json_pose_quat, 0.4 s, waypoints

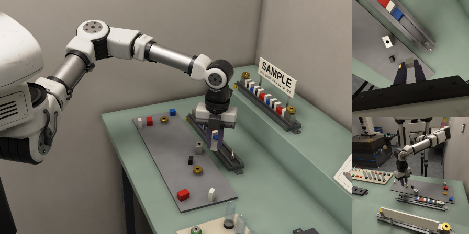R 724 -143 93, 0 -1 -100, 57 -82 1, 19. Base. Camera 5 -752 751, 58 63 -52, 74 -67 1
{"arm": {"position": [0.724, -0.143, 0.093], "rotation": [0.003, 0.955, 0.298, 0.000], "gripper": 0.019}, "base": [0.000, 0.000, 0.000]}

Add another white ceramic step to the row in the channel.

{"arm": {"position": [0.793, -0.102, 0.092], "rotation": [0.005, 0.828, 0.560, 0.003], "gripper": 0.011}}
